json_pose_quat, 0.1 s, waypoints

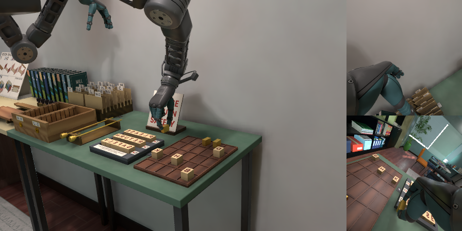R 344 -321 873, 1 0 -100, -100 -1 -1, 14, tips 15 26 124, 15 65 125, 7 45 63, -10 42 56. L 458 116 1211, 0 0 -100, -100 0 0, 96, tips 15 12 123, 21 -106 124, 4 -106 125, -13 -107 122. Camera -414 -1000 1235, 73 61 -31, 63 -78 -6
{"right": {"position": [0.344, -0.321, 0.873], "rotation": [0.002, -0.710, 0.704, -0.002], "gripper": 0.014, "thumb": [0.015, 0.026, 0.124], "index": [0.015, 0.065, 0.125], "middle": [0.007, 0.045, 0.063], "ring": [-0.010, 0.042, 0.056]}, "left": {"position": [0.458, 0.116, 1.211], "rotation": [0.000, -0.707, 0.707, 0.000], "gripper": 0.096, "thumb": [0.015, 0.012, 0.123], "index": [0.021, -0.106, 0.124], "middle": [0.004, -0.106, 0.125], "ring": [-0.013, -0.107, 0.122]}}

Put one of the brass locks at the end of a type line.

{"right": {"position": [0.317, -0.218, 0.873], "rotation": [-0.003, -0.710, 0.704, -0.003], "gripper": 0.000, "thumb": [0.016, 0.040, 0.120], "index": [0.017, 0.052, 0.121], "ring": [-0.010, 0.043, 0.056]}, "left": {"position": [0.457, 0.116, 1.211]}}
